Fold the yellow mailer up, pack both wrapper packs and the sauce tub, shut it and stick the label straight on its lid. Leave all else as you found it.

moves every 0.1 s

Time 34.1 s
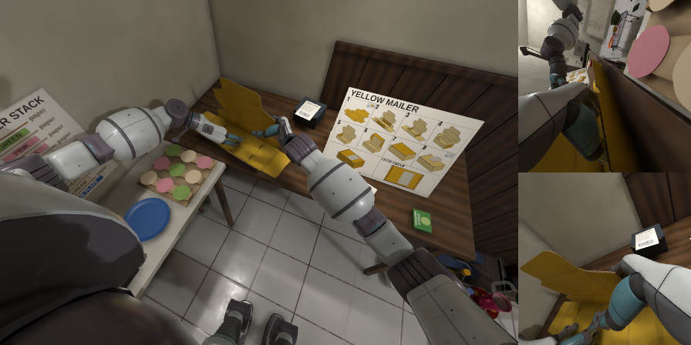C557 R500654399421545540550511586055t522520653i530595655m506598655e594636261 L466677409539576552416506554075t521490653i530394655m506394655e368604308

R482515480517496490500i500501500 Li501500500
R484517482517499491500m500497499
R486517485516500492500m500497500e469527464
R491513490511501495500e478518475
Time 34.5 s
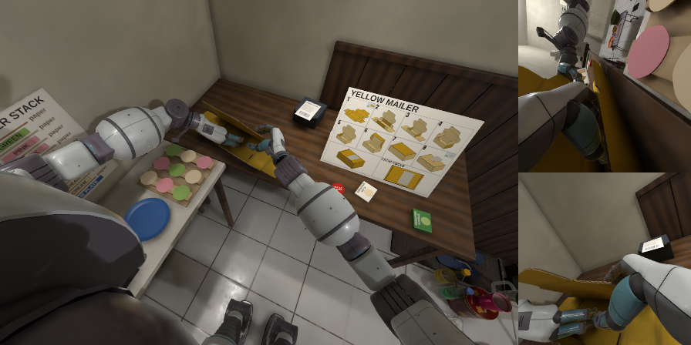C557 R494660392426546549547484587055t522520653i530596655m506596654e585647248 L466677409539576552416506555075t521490654i530394655m506394655e368604308

Re490507490 Lt515499500
hold
hold
hold
hold
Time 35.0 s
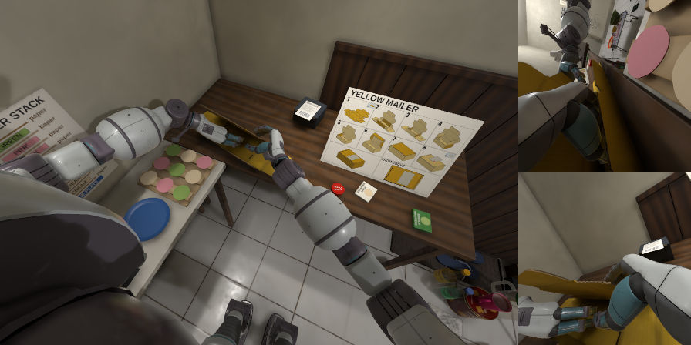C557 R494660392426545551548482586055t522520653i530596655m506595654e583648245 L466677409539576552416506555075t521490653i530394654m506394655e369604308

hold
R514503513494504504500
R528505523488508507500 Lt515500499
R535509522486511509500
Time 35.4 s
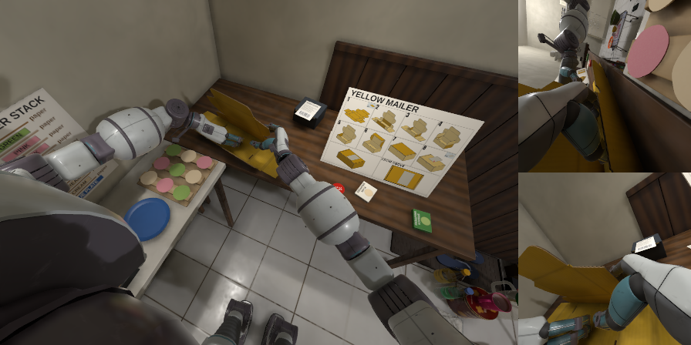C557 R501661397427545551555494584055t522520653i530596655m506595654e584647248 L467677409539576552417506555075t521490653i530394654m506394655e369604308

R532516511486512510500m500499500
R525519500486512511500
R520517497487511511500
R512515495490510513500 Lt515499501
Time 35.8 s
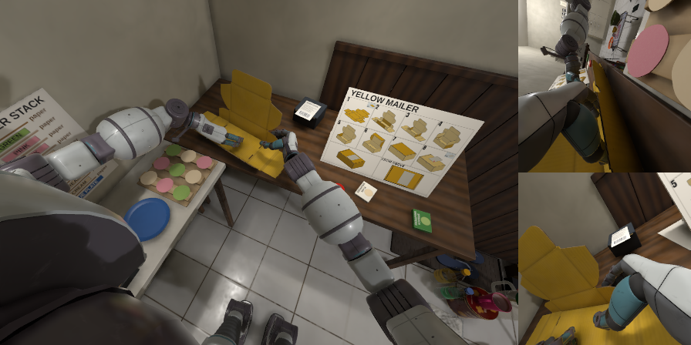C557 R511667398428543554566518573055t522520653i530596655m506595655e583648246 L466677409540576552417506555076t521490652i530394654m506394655e369604308

R507512493494509514500m500500499e486510484 Li501501501
R497505488499505508500i500499500e489510482
R488498485505499499500
R480495486509495493500 Li501501500
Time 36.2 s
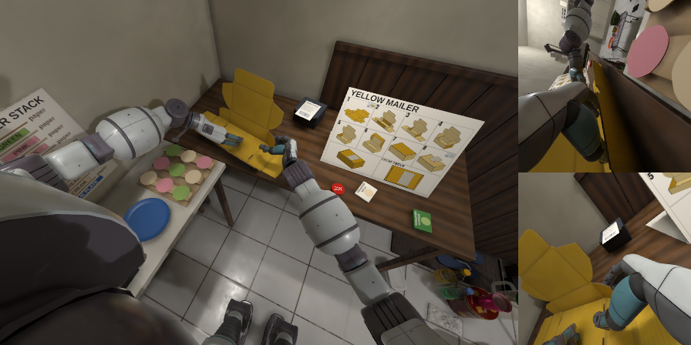C557 R509668392427537558567522571056t522520653i530598655m506595654e579652239 L466677408540576552417506555075t521490653i530394655m506394655e369604307

R476493491512492490500m500501501 Lt514499501
R473494497512492490500i500497500
R473498503511493491500
R474501510507495495500i500497500
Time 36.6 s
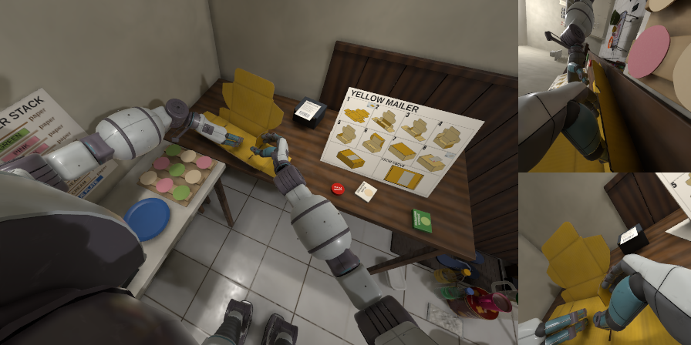C557 R499666391426538556561501579055t522520653i530595655m506596655e575653237 L466677408539576552416505555075t521490654i530395655m506394655e368604308

R479501513e487499513
R487501511e492498511
R497503504i500499499 Lt513499500
R511504496498501501500i500500499
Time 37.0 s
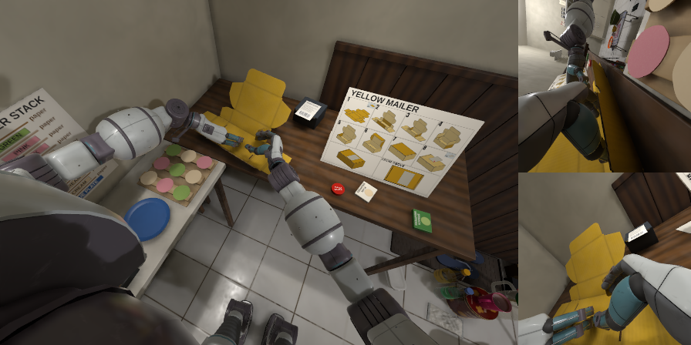C557 R495666394426537556560500580054t522520653i530593654m506596655e571653241 L467677408539576552416505555075t521489654i530394655m506394655e369604308

R524503491497502502500
R531503489496503503500i500502500 Li501501500
R530503490496503503500e524497488
R518503494497502502500e518497494
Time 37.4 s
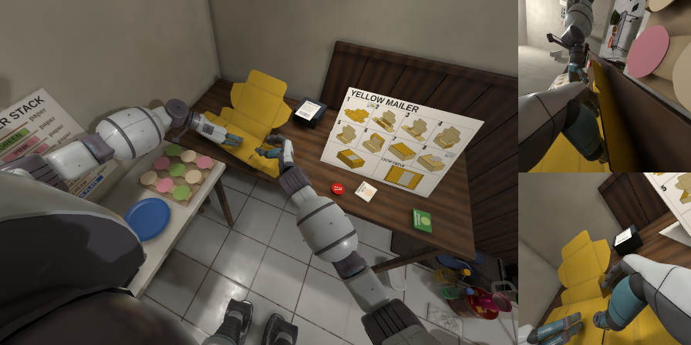C557 R506666389427537557563506577055t522520653i530595654m506596655e578653235 L466677409539576552416505555075t521490653i530394655m506394655e368604308

R507502499498500501500i500501501e509498499 Lt512499500
Re501500500
Li502500500
Lt512499500
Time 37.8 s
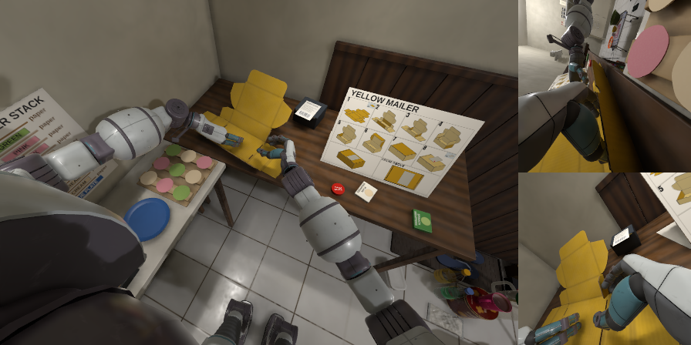C557 R507666389426537556563508577055t522520653i530596655m506596655e581652235 L466677408539576552416506555075t521490653i530394654m506394655e368604307

hold
hold
R499503502 Li501501500
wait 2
R500502501 Lt511499501
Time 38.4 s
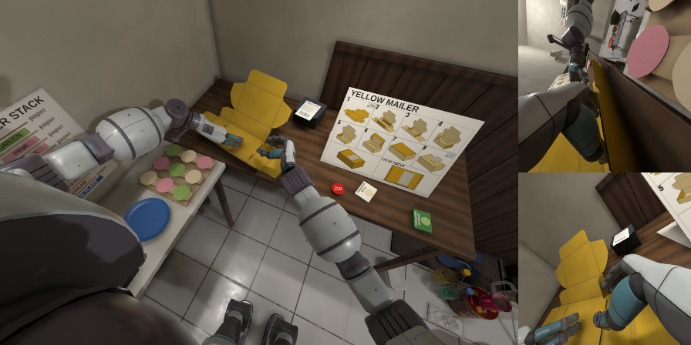C557 R507667389426537556563508577055t522520653i530596655m506596655e580652235 L466677408539576552416506555075t521490653i530394654m506394655e369604307

L500512499
hold
Lt511499500
R504502498499499496500t500504500i500496500m500496500
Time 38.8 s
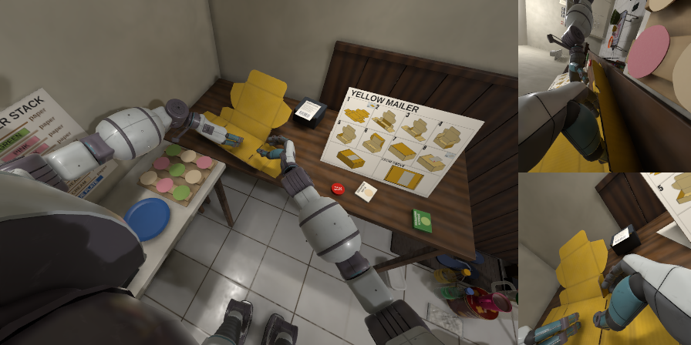C557 R507667389426538556563508577055t522520653i530596655m506596655e580652235 L466677408539576552416505554075t521490653i530394654m506394655e368604307

R511503491496498489500t500505500i500494500m500493500
R515502481494497485500t500505500i500494500m500495500e536487499 Li502502500
R512502470494497485500t500505500i500494500m500495500e535488493
R500502461496497488500t500504500i500495500m500495500e522495482
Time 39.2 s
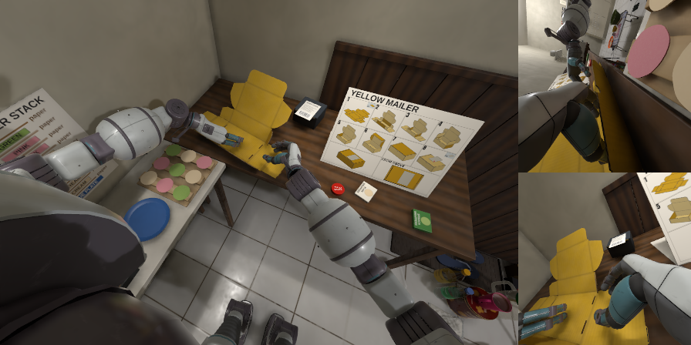C557 R512668379433554551561501579042t522526654i530588655m506589655e591649234 L466677408539576552416506554076t521490653i530394654m506394655e368604307

R484502454t500504500e504505471 Li502502501
R471503461t500503499i500497499m500499499e488511474
R465507478t500509498i500494498m500497499e477512486
R467509501499500500500t499501500i500501500m500499500e473509504 Lt511498501
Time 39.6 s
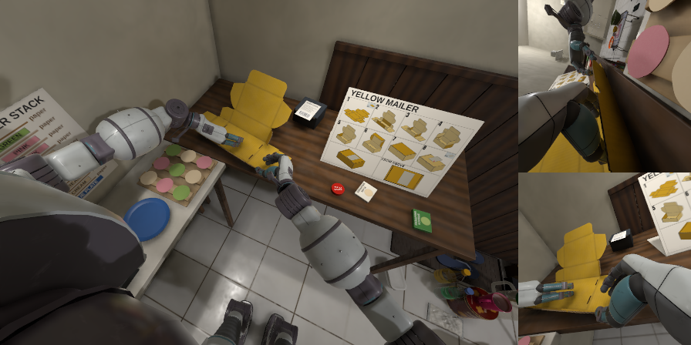C557 R502669366435557550560499580030t522533652i530582654m506585654e589652224 L466677409540576552416506554075t521490653i530394655m506394655e369604308

R472511518i500502501m500500501
R484510527
R495505530t506498501m500501500 Li502497500
R502499531t508500501e497495525 Li502494500
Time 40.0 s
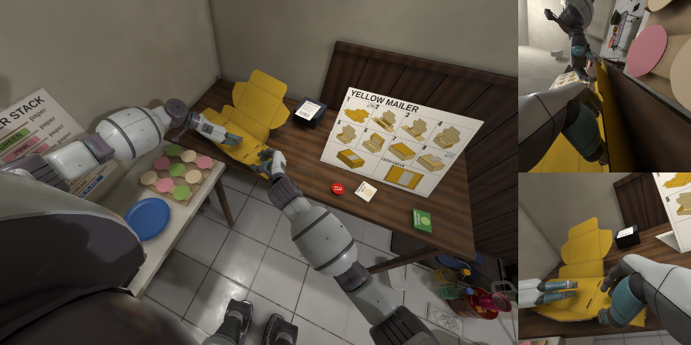C557 R498671375434558549560500580036t516529653i530585655m506586655e582653231 L466677409539576552416506554075t521493653i530401654m506394655e369604308

R499494531t509500501 Lt510493500i502492500
R491495531t509501501 Li502490501
R481498528 Lt510492501i502490501
R478499523t503498501 Lt510491501i502489501
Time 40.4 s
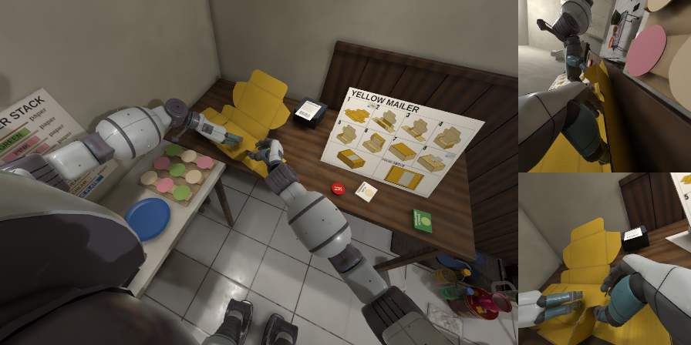C557 R495669385434557549560500580035t525530654i530585655m506586654e580651241 L466677409539576552416506554075t521491653i530397655m506394655e369604307

R479501517e479501516 Li503490500
R484502511t500499500 Lt510493500i503491499
R491502506
R503502498t499499500
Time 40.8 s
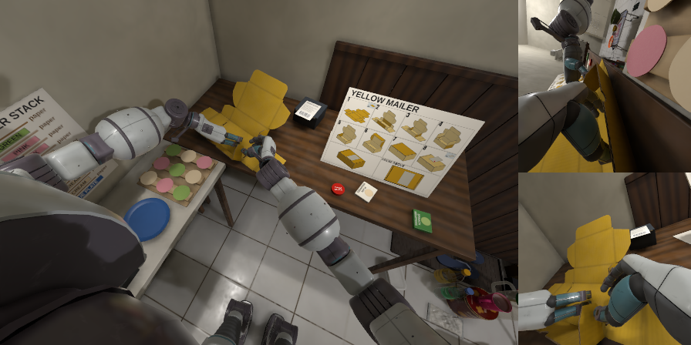C557 R489669389435557549560500580035t525530654i530585655m506586654e573651246 L466677409539576552416506554078t520491653i530392654m506394655e368604307

R514503488t498500500 Lt510492500
R522504481e522501479 Li503496500
R525503478t498500500e526500477 Lt510492500i503497500
R520502483 Lt510491500i503498500
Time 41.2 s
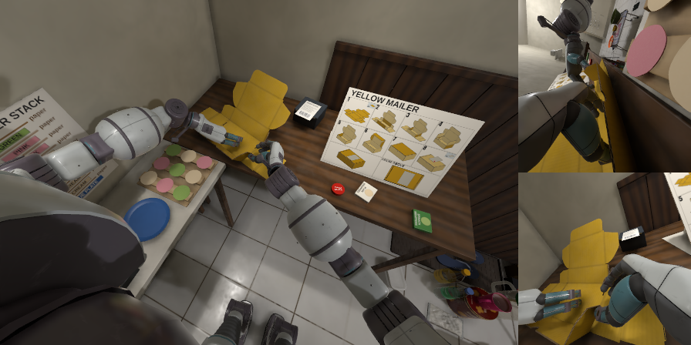C557 R497669381435557550561500580035t523530654i530585655m506586654e580651239 L466677409539576552416506554078t520491653i530392654m506394655e369604307

R510503491t499500500
Li502498500
Li502499500
Lt510490501
